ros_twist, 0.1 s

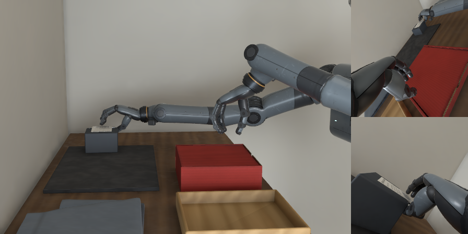R 851 -523 88, 72 -16 -68, 66 -15 74, 35, tips 16 21 124, 26 72 125, 6 72 124, -15 72 121. L 522 59 180, 4 1 -100, -85 52 -3, 29, tips 17 -24 123, 26 -69 124, 6 -69 124, -15 -70 121. Base. Camera 914 1431 454, -16 -97 -17, -99 17 0

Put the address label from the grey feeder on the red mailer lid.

right_twist: {linear: {x: 0.000, y: 0.000, z: 0.000}, angular: {x: 0.00, y: 0.00, z: 0.00}}
right_gripper: {position: 0.026}
right_thumb: {thumb_x: -0.004, thumb_y: 0.027, thumb_z: 0.004}
right_index: {index_x: -0.007, index_y: -0.030, index_z: 0.000}
right_middle: {middle_x: 0.000, middle_y: -0.025, middle_z: 0.000}
right_ring: {ring_x: 0.007, ring_y: -0.030, ring_z: 0.000}
left_twist: {linear: {x: 0.000, y: 0.000, z: 0.000}, angular: {x: 0.00, y: 0.00, z: 0.00}}
left_gripper: {position: 0.029}
left_thumb: {thumb_x: 0.000, thumb_y: 0.000, thumb_z: 0.000}
left_index: {index_x: 0.000, index_y: 0.000, index_z: 0.000}
left_middle: {middle_x: 0.000, middle_y: 0.000, middle_z: 0.000}
left_ring: {ring_x: 0.000, ring_y: 0.000, ring_z: 0.000}
cmd_vel: {linear: {x: 0.000, y: 0.000}, angular: {z: 0.00}}
